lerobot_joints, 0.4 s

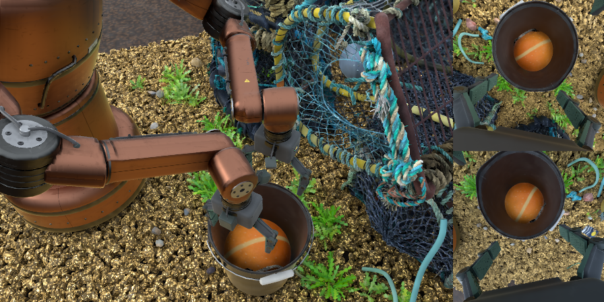R joints 99 41 -90 77 91 -64 -35, 794 -100 361, -5 9 -99, 100 3 -5, 138. L joints 81 29 -54 74 60 -91 -34, 791 76 370, -5 -1 -100, -100 -3 5, 138. Torso joints 21. Camera 1103 -532 1243, -40 54 -74, 85 52 -8
{"right_j1.pos": 99.3, "right_j2.pos": 41.4, "right_j3.pos": -90.1, "right_j4.pos": 76.7, "right_j5.pos": 90.8, "right_j6.pos": -63.6, "right_j7.pos": -34.8, "right_grip.pos": 100, "left_j1.pos": 80.9, "left_j2.pos": 29.4, "left_j3.pos": -53.9, "left_j4.pos": 74.0, "left_j5.pos": 60.4, "left_j6.pos": -91.0, "left_j7.pos": -33.9, "left_grip.pos": 100, "t1.pos": 20.5}

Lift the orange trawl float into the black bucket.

{"right_j1.pos": 102.7, "right_j2.pos": 45.5, "right_j3.pos": -88.6, "right_j4.pos": 80.9, "right_j5.pos": 93.6, "right_j6.pos": -67.4, "right_j7.pos": -34.8, "right_grip.pos": 100, "left_j1.pos": 83.3, "left_j2.pos": 32.1, "left_j3.pos": -51.3, "left_j4.pos": 78.4, "left_j5.pos": 63.4, "left_j6.pos": -96.4, "left_j7.pos": -32.6, "left_grip.pos": 100, "t1.pos": 20.1}
